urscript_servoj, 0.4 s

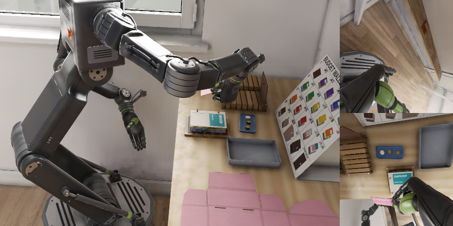R joints 61 76 -68 100 -69 81 -88, 378 -292 924, -27 87 -41, 15 -38 -91, 0, tips 15 41 124, 17 52 125, 6 46 63, -10 43 56, -22 42 51. L joints -19 8 -19 81 67 -59 32, 175 -24 607, -40 -91 -8, -52 16 84, 96, tips 15 12 123, 21 -106 124, 4 -106 125, -13 -107 122, -28 -104 102. Torso joints 411. Base. Camera -338 -1427 1616, 37 78 -51, 91 -41 3
servoj([1.0606, 1.3281, -1.1902, 1.7538, -1.2031, 1.4196, -1.5415]) # right
rq_move(255) # right
set_thumb([0.015, 0.041, 0.124]) # right
set_index([0.017, 0.052, 0.125]) # right
set_middle([0.006, 0.046, 0.063]) # right
set_ring([-0.010, 0.043, 0.056]) # right
set_little([-0.022, 0.042, 0.051]) # right
servoj([-0.3281, 0.1459, -0.3288, 1.4078, 1.1729, -1.0255, 0.5654]) # left
rq_move(0) # left
set_thumb([0.015, 0.012, 0.123]) # left
set_index([0.021, -0.106, 0.124]) # left
set_middle([0.004, -0.106, 0.125]) # left
set_ring([-0.013, -0.107, 0.122]) # left
set_little([-0.028, -0.104, 0.102]) # left
set_torso([0.411])
set_base([0.000, 0.000, 0.0000])

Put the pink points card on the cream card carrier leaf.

servoj([0.9408, 1.3694, -1.2428, 1.5311, -1.0491, 1.5656, -1.7452]) # right
set_thumb([0.016, 0.048, 0.122]) # right
set_index([0.018, 0.046, 0.123]) # right
set_middle([0.006, 0.045, 0.063]) # right
set_ring([-0.010, 0.042, 0.056]) # right
set_little([-0.021, 0.042, 0.051]) # right
